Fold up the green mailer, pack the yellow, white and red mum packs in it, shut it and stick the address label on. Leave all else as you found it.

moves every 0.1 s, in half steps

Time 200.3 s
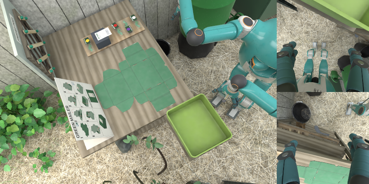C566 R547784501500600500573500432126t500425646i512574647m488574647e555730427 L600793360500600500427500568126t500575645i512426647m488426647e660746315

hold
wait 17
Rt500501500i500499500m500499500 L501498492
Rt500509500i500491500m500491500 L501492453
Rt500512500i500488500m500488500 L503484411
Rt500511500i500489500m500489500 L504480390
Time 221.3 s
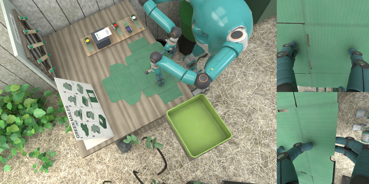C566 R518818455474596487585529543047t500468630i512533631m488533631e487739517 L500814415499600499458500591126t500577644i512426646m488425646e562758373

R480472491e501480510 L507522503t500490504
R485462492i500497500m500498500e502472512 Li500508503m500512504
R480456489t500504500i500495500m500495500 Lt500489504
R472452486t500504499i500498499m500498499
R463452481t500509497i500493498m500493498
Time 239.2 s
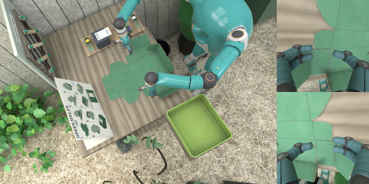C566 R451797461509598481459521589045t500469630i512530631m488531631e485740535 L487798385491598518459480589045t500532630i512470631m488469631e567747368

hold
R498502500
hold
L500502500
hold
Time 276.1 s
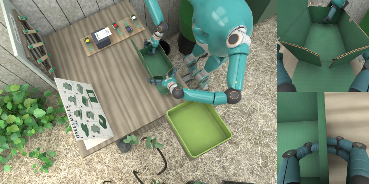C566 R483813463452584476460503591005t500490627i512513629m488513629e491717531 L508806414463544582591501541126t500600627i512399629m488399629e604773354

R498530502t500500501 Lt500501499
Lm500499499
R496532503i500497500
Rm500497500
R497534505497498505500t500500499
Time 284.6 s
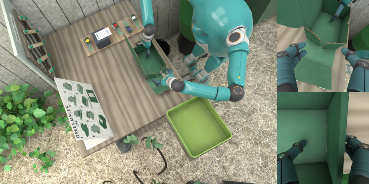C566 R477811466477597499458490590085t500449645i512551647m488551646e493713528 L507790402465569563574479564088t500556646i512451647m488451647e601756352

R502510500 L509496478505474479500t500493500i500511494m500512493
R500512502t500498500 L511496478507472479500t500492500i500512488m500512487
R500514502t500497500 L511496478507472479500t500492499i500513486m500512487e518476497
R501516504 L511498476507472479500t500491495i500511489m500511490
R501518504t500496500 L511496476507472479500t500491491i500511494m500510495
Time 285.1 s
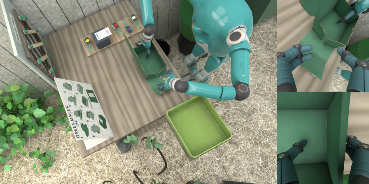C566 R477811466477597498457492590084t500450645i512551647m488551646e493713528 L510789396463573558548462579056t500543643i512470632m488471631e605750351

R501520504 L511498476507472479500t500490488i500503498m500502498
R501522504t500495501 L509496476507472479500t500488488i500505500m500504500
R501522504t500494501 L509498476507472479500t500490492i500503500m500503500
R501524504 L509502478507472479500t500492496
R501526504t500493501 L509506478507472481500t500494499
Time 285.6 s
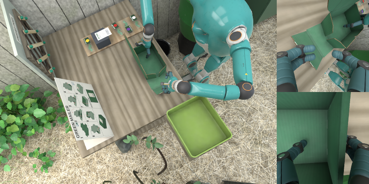C566 R477811465477597496457493590083t500451645i512551647m488551646e493714529 L513789390463576553517450585036t500528630i512476631m488476631e609747351

Rt500492501 L507510481508472483500t500504503i500502499m500502499
L506516483510474482500t500497500i500501500m500501500
Rt500491500 L504522485510474482500m500499500
Rt500490500 L502524486508474485500m500499500
R501526504 L502526488508474485500
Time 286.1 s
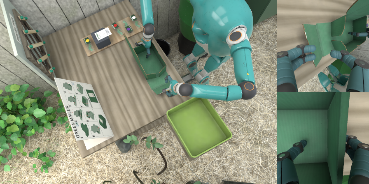C566 R477811466478597496457494590084t500450645i512551647m488551646e493714530 L515794386462578550487443581032t500525630i512477631m488476630e611746351

Rt500490500 L504528487508474485500
Rt500489500 L504528487508474485500
L504524487508474485500
Rt500489500 L501516492505484491500
Rt500488500
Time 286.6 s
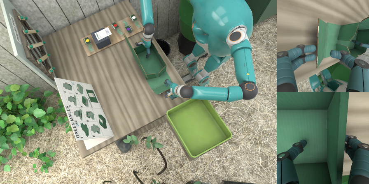C566 R477811466478597496457494590085t500449645i512551647m488551646e493714530 L516800384462580547465441573032t500525630i512477631m488476630e613746351

L498500498
hold
Rt500488500
hold
Rt500487499 L497500496
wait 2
L497502496
Rt500487499
hold
L498518500504500499500t500492500i500508500m500508500
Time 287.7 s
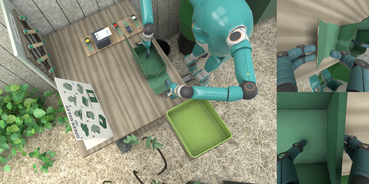C566 R477811466478597496457494590086t500448646i512551647m488551646e493714530 L516800383462580547466441573032t500525630i512477631m488476630e613746351

L495546505510502502500t500499499i500502499m500501500e496520499
L492556511511504504500t500493496i500507497m500506498e494526499
L487544522507502503500t500498500i500505500m500505500e486522500
Rt500486498 L487524522t500494501i500504501m500504501
Lt500499502i500503502m500504501
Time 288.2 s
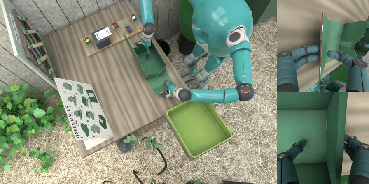C566 R477811466478597496457494590086t500448646i512551647m488551646e493714530 L514810388461576552468435569018t500518629i512484630m488483630e610751350

Lt500497501i500503501m500504501
L497502496t500497500m500504500
Lt500496500i500505500m500505500
Lt500496500i500506500m500505500
Rt500487499 Lt500496500m500505500
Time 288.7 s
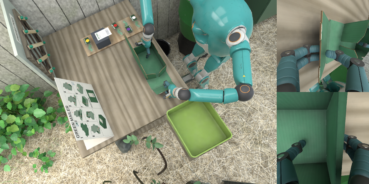C566 R477811466478597496457494590087t500448645i512551647m488551646e493714530 L514810388461576552468435569008t500514630i512489631m488489631e610752350

Lt500496500i500506500m500505500
Lt500496500i500505500m500505500
Rt500487500 Lt500496500i500501500m500505500
Lt500495496i500505496m500504497
Lt500488490i500511492m500509493
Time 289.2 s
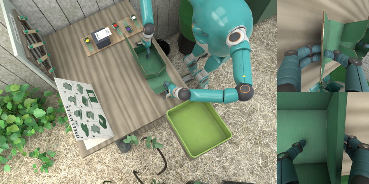C566 R477811466478597496457494590086t500448646i512551647m488551646e493714530 L514810388461576552468435569000t500510630i512493631m488494631e610751350

Lt500482484i500516488m500514489
hold
L498498502492500497500t500482486i500516490m500515491
L494490511478500491500m500514491
L490486516469500484500
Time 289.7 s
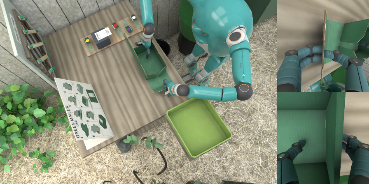C566 R477811466478597496457494590088t500447646i512551647m488551646e493714530 L513808390464582544465444575000t500509629i512495630m488495630e608749351

L488488518467500483500
Rt500489499 L488490518467500485500
L490492516467500485500
L490492516467500485500
L490492516467500485500
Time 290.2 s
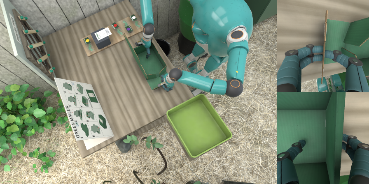C566 R477811466478597496457494590088t500447646i512551647m488551646e493714530 L512805394477596516459476588000t500509629i512495630m488495630e595744354

L488492516467500485500
Rt500490499 L488494516467500485500
L488494518467500485500e434478534
L488494518469500484500e437474538
Rt500491499 L488492518467500485500e435480542
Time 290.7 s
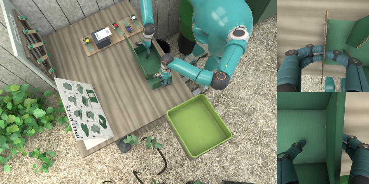C566 R477811466478597496457494590087t500447645i512551647m488551646e493714530 L510803397491599486458509590000t500509629i512495630m488495630e578738362

L488492518467500485500
L487490518472500486500
L487486520476500487500
Rt500492500 L487484520483500492500
L489482520
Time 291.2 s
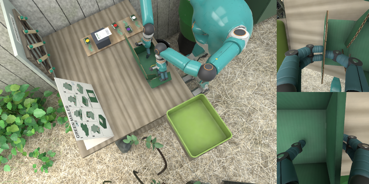C566 R477811466478597496457494590087t500447645i512551647m488551646e493714530 L508799402501593463461534585000t500509629i512495630m488494630e564735373

L487476522
Rt500492500 L485476524
Rt500492500 L484474529
L483472535
L480474539
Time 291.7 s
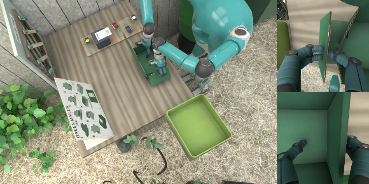C566 R477810465478597495457495590085t500449645i512551647m488551646e493714530 L506793407501593462460535585000t500510631i512494631m488492631e560732378

L478474542t500481483m500517489
L476474544
L475476548e481478533
Rt500488501 L473478552e480470539
Rt500486501 L472480557e482472539
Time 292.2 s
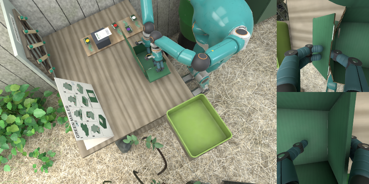C566 R477808465478597493457497590081t500453644i512551647m488551646e493713532 L502788414502592461461537584004t500512634i512493632m488490632e555728385

L475486550
Rt500483501 L480490539
R494504501500500500500t500482501 L495506495500500500500t500478478
Lt500482483i500516489m500515490
Rt500504500m500499500
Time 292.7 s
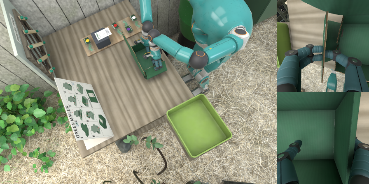C566 R476808465479597491457499590099t500437646i512552647m488552646e493714534 L500788415503591460461538584000t500509630i512494630m488494630e554726388

Rt500510500 Lt500483486m500514491
Rt500510500i500498500
hold
R499502504502500500500i500497500m500496500
R496504515506502501500t500507500i500494500m500493500
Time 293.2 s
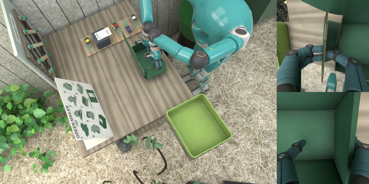C566 R476808466478597493457496590087t500447646i512551647m488550646e493713533 L501788415503592460461537584000t500509630i512494630m488494630e554726387

R493508523510502502500t500512500i500490500m500489500
R493510523510502502500t500499500i500501500m500502500
R495510519508502501500t500496500 Lt500483487i500517489
R496512515506500501500m500508500
R498514510m500506500
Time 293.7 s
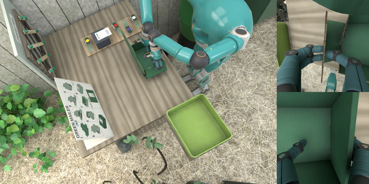C566 R475810471476597500458489590086t500448646i512550647m488551646e493713533 L501788415502592461461537584000t500509631i512495630m488494630e554726387

R499516506502500500500t500499500m500502500 L500502502
R501518504 L495500509502500500500i500517488m500515490
Rm500499500 L488498518506500499500
R501516504m500499500 L486498526506500501500
L482500531504500501500
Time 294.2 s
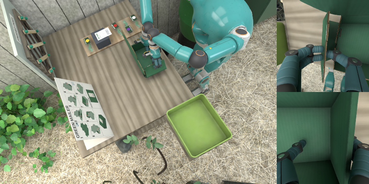C566 R475811471477597499458491590086t500448645i512551647m488552646e493714533 L499787419502593463460534585000t500510631i512495630m488494630e553727389

L481502535
L481502535
L484502529
hold
hold
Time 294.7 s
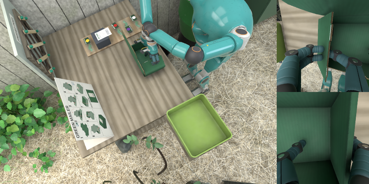C566 R475811471477597499458491590087t500448645i512551647m488552646e492714534 L496787426502593463461535585000t500511632i512495630m488494630e549727395

hold
Rt500499501 L498502500500500500500
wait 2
Li500517487
Lt500487491i500512492m500511493
R501518504 Lt500497498i500503498m500503498
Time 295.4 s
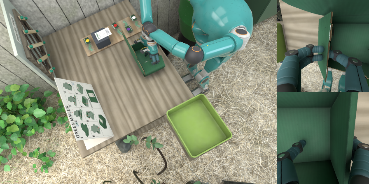C566 R475811471477597499458491590087t500448646i512551647m488552646e492714534 L496787425503593463461535585000t500511632i512495630m488494630e549727396

L501492492509498505500t500501500i500499500m500499500
L510456470528498514500t500502500i500497500m500498500
L520430446546498522500t500503499i500496500m500496500
R500518502 L527446433554500524500t500505499i500494500m500494500
L527480433556500526500t500511498i500486500m500486500
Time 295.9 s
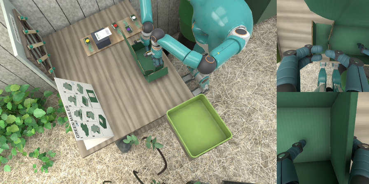C566 R475811471477597498458492590086t500448646i512551647m488552646e492714534 L500776417489599491458503591007t500514632i512491630m488490630e565725376

L525498434558500526500
Rt500498500 L525512434558500526500t500506498
L524534432559498528500i500495501m500496501
L523554434557498530500
R501518504 L521574436557498530500
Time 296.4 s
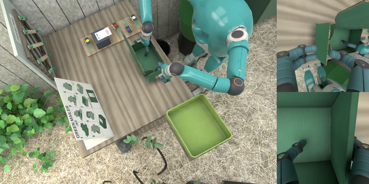C566 R475811471477597498458492590086t500448645i512551647m488552646e492714534 L506782400464583543464445576028t500523630i512479630m488478631e599741353

L516580443549498527500e586560479
L507554465529498516500
Rt500497501 L501516490509498505500
L498502500
hold
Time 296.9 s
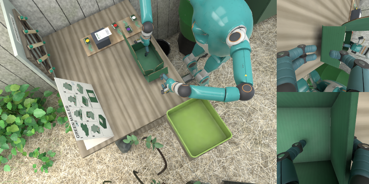C566 R475811471477597498458492590087t500448645i512551647m488552646e492714534 L508792393453565560471425560028t500523630i512478631m488478631e610749351

hold
hold
L498502502
hold
hold
L498508502502500502500
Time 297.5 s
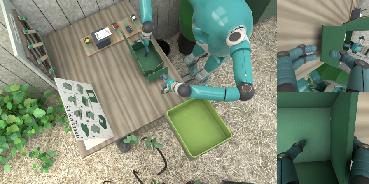C566 R475811471477597498458492590086t500448646i512551647m488552646e492714534 L508792393453565559471425560028t500523630i512478631m488478631e610749351

L488536516509502505500
L479560533515502508500
Rt500497500 L473554549513500508500
L470530557509500505500
L471506561
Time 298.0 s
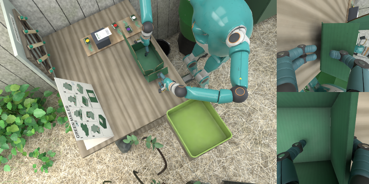C566 R475811471477597498458492590086t500448645i512551647m488552646e492714534 L503802404451557566476418552028t500523630i512478631m488478631e605759352

L470490559
L472484557
Rt500496501 L472484557498500500500
Rt500496501 L474492556496500499500m500495505
L476500554493500495500m500491506e455478513
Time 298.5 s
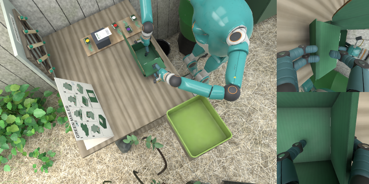C566 R475811470477597498458492590086t500448646i512551647m488552646e492714534 L497797418450558565476419554023t500523629i512480630m488485626e595757354

L478510546487498492500m500489507
L482504529477496493500m500494504
Rt500496500 L490510516471494492500
L495514509467492495500m500499501
L497516505465490497500m500501500
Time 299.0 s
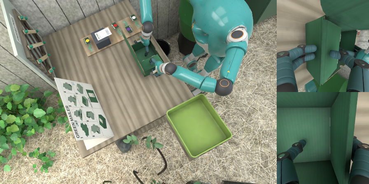C566 R475811471477597498458492590087t500448646i512551647m488552646e492714534 L493800426453574548469435569030t500523629i512478631m488474633e584746358

L496518503464488499500m500502499
L496520503464488501500t500499500m500503499
L496520503464488503500m500503498
L496520501462490504500m500504498
L496524501462490504500t500501500i500504500m500502498
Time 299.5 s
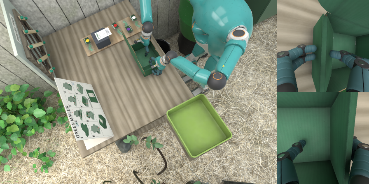C566 R475811471477597498458492590087t500447645i512551647m488552646e492714534 L493805426448584515462461584029t500524629i512478631m488477631e574740364

L496526501464492503500t500497499i500503499m500504498
L496526499466494503500t500494498i500505498m500506498e457494535
L498524498468496503500t500490496i500506497m500507497
L500522498474498502500
L500520498482500499500t500494498i500505498m500506498
